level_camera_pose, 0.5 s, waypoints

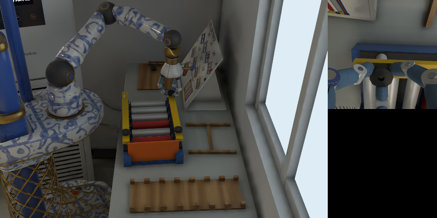R 37 954 1507, -1 100 1, -38 0 -92, 25, tips 0 -21 145, 17 10 145, -18 10 146. Base. Camera 1071, 0 57 82, 100 0 0
R509739627499600501462500408025t500500500i500500500m500500500 B500500500

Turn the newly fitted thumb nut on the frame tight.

R509739627499600500536500407033t500497500i503502500m498503500
